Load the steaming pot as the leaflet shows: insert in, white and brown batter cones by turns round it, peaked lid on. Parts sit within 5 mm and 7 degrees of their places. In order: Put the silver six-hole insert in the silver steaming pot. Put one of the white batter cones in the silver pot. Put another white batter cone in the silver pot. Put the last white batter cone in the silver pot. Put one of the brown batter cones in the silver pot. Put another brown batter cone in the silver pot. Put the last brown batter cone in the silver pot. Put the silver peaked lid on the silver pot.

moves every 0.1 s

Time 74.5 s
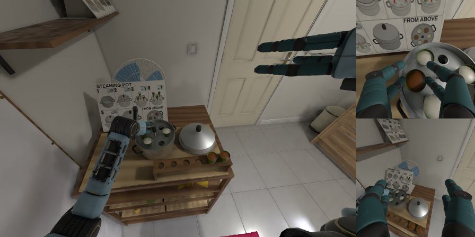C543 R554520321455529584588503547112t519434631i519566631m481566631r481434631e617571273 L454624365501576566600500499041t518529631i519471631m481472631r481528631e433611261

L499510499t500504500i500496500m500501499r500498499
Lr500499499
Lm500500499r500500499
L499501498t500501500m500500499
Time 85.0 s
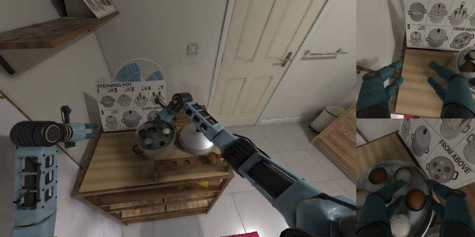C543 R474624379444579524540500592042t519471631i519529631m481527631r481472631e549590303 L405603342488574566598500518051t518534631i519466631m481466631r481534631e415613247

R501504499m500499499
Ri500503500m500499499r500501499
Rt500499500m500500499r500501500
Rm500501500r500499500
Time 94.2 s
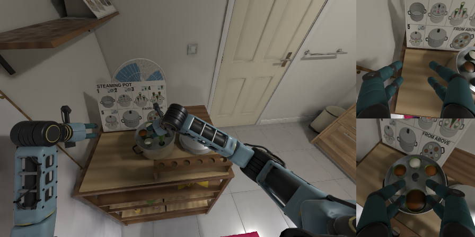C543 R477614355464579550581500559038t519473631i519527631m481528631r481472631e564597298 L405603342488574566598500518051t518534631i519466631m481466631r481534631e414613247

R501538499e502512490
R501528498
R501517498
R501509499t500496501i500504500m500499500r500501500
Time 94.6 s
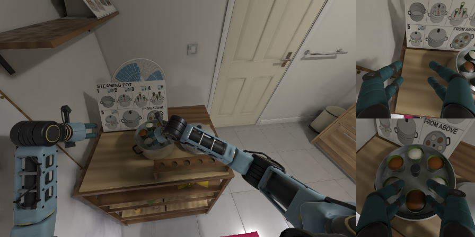C543 R477624355463579550581500559041t519471631i519529631m481528631r481472631e565600295 L405603342488574566598500518051t518534631i519466631m481466631r481534631e414613247

R501504499m500500499r500500499
R501502499t500497500m500501500r500499500
Rm500501500r500499500
Rm500501500r500499500
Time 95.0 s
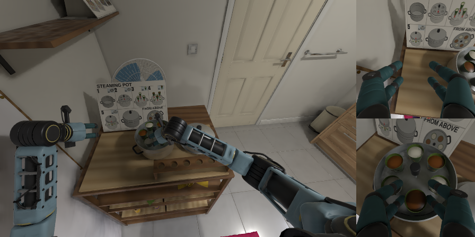C543 R477625355464579550581500559048t519468631i519532631m481529631r481471631e565600295 L405603342488574566598500518051t518534631i519466631m481466631r481534631e414613247

Rm500502500r500498500
Rm500503500r500498500
Rr500498500
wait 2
R501488499
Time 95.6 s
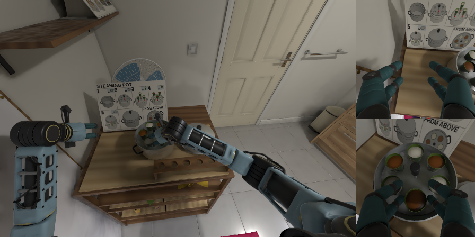C543 R477625355464579550581500559048t519468631i519532631m481532631r481468631e565600295 L405603342488574566598500518051t518534631i519466631m481466631r481534631e414613248

R503475500
R515464504499501499500
R529464508498501498500
R545477513497502497500
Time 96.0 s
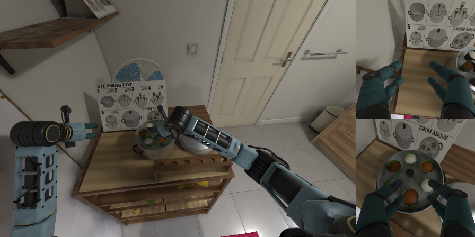C543 R483614356465580549581500559048t519468631i519532631m481532631r481468631e567597298 L405603342488574566598500518051t518534631i519466631m481466631r481534631e415613248

R557493516495503497500e531492499
R563505518494504496500e534494494
R565511518494504496500e534494492
R565512519495504496500e533492491
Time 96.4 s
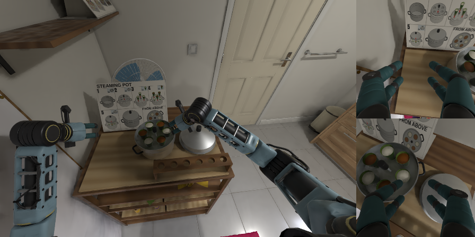C543 R503615362470584545583500555048t519468631i519532631m481532631r481468631e578595296 L405603342488574566598500518051t518534631i519466631m481466631r481534631e414613247

R565513519495505496500
R565513518495505496500
R562514517495504496500
R551518514
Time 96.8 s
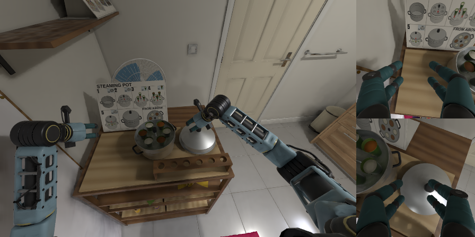C543 R524620368475588542586500551049t519468631i519532631m481532631r481468631e589592292 L405603342488574566598500518051t518534631i519466631m481466631r481534631e414613247

R537519510
R521515505499501499500
hold
hold
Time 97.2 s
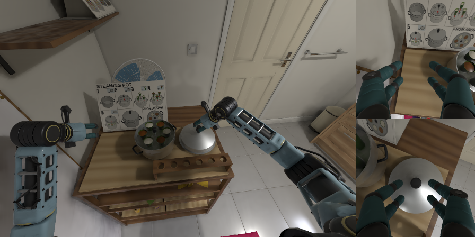C543 R531624370476588540586500551049t519468631i519532631m481532631r481468631e593591290 L405603342487574566598500518051t518534631i519466631m481466631r481534631e414613247

hold
hold
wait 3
R499500499
hold
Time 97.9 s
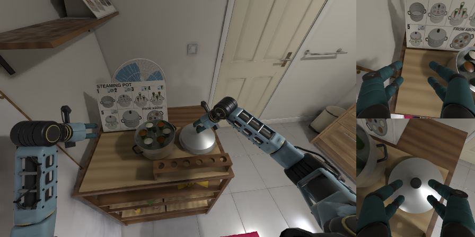C543 R531624370477588541586500551049t519468631i519532631m481532631r481468631e593591290 L405603342487574566598500518051t518534631i519466631m481466631r481534631e414613247

hold
hold
R500510500
R500519500
R500526500
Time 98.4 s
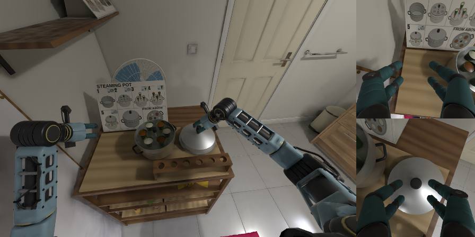C543 R531627371477588540586500551049t519468631i519532631m481532631r481468631e592592290 L405603342487574566598500518051t518534631i519466631m481466631r481534631e414613247

R500525500t500506500i500494500m500494500r500506500
R500519499t500512500i500488500m500488500r500512500
R500511499t500512500i500488500m500488500r500512500
Rt500512500i500488500m500488500r500512500
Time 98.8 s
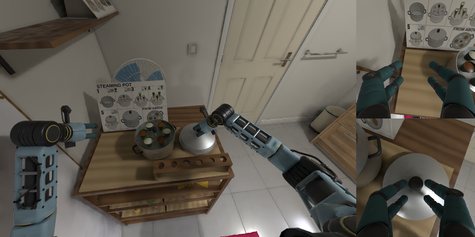C543 R531633371476588540586500551029t519478631i519523631m481523631r481477631e592593289 L405603342487574566598500518051t518534631i519466631m481466631r481534631e414613247

Rt500506500i500494500m500494500r500506500
Rt500506498i500489496m500491497r500509497
Rt500513494i500476489m500481491r500519491
Rt500521489i500465481m500471483r500529483
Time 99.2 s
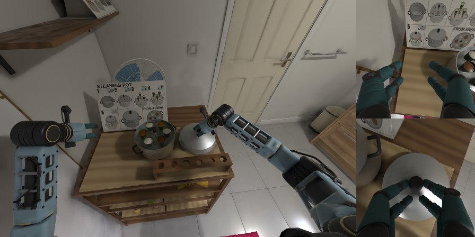C543 R531634371477588541586500550022t519481631i519520631m481511628r481490628e592594289 L405603342487574566598500518051t518534631i519466631m481466631r481534631e414613247

Ri500467482m500478487r500522487
Rt500523489i500465481m500481489r500519489
Rt500523490
R501493498
R501481499
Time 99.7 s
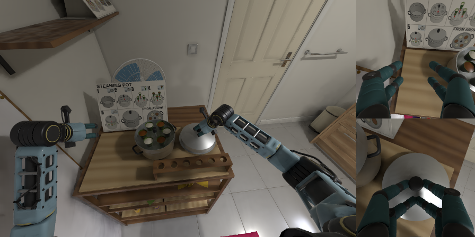C543 R531634371477588540586500551021t519482630i519519631m481505626r481495626e592593289 L405603342487574566598500518051t518534631i519466631m481466631r481534631e414613247

R500463499e500492508
R499447499
R494438497
R487433496
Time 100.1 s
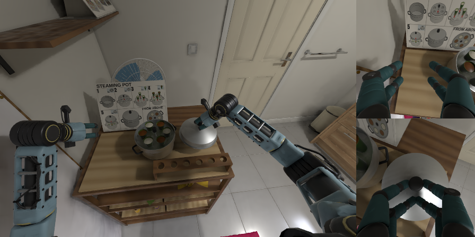C543 R531619370477588541586500550021t519482630i519519631m481505626r481495626e592590291 L405603342487574566598500518051t518534631i519466631m481466631r481534631e414613247

R476436494
R465442492
R453453490
R444465488e457489526
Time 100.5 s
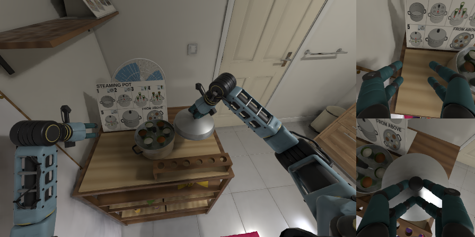C543 R521599369477588540586500550021t519482630i519519631m481505626r481495626e585584300 L405603342487574566598500519051t518534631i519466631m481466631r481534631e414613247

R438477487e452492522
R434488486e450494518
R433495486e449494515
R432499485e449493512
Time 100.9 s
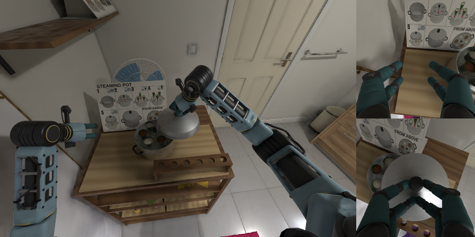C543 R500594365477589540586500550021t519482630i519519631m481505626r481495626e570582306 L405603342487574566598500519051t518534631i519466631m481466631r481534631e414613247

R433502485e448493508
R433506485
R443513487
R460521490
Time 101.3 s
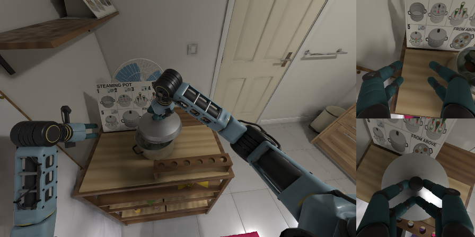C543 R478596361477589540586499550021t519482630i519519631m481505626r481495626e553581308 L405603342487574566598500519051t518534631i519466631m481466631r481534631e415613247

R478522494
R491516497
hold
hold
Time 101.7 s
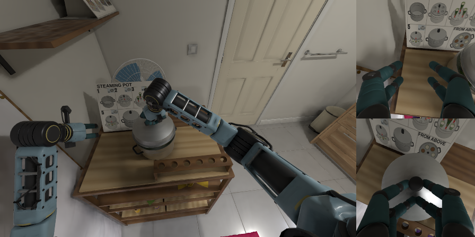C543 R472602360477589540586500550021t519482630i519519631m481505626r481495626e549582307 L405603342487574566598500518051t518534631i519466631m481466631r481534631e415613247

hold
hold
hold
hold
R503500499
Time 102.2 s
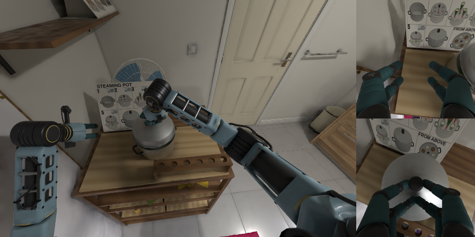C543 R472602360477589540586500551021t519482630i519519631m481505626r481495626e550582307 L405603342488574566598500518051t518534631i519466631m481466631r481534631e415613247

hold
hold
hold
hold
R502507499501500500500
